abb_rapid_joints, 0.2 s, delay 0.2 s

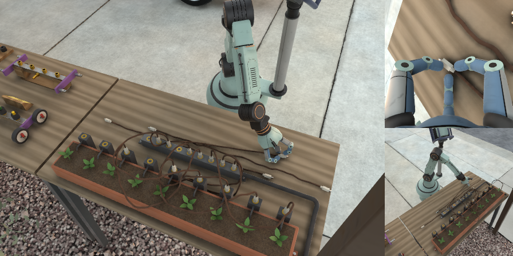R joints -30 8 123 51 34 66, 306 333 860, -4 57 -82, 18 -80 -57, 23, tips 0 -20 132, 17 10 133, -17 9 132. Torso joints 123. Base. Camera 1097 352 1908, -57 -30 -77, -43 90 -3
MoveAbsJ [-30.3,7.7,123.1,50.8,33.6,65.7], vmax, fine, tool0;
g_MoveTo 23.0;
Set_thumb [0.0,-19.6,132.4];
Set_index [16.5,9.9,132.5];
Set_middle [-17.2,9.4,132.1];
Set_torso [122.9];
Set_base [0.0,0.0,0.0];

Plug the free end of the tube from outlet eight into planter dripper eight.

MoveAbsJ [-28.1,4.3,123.0,47.4,37.2,68.2], vmax, fine, tool0;
g_MoveTo 23.2;
Set_thumb [0.0,-19.8,132.8];
Set_index [17.0,10.1,132.4];
Set_middle [-17.3,10.1,133.0];
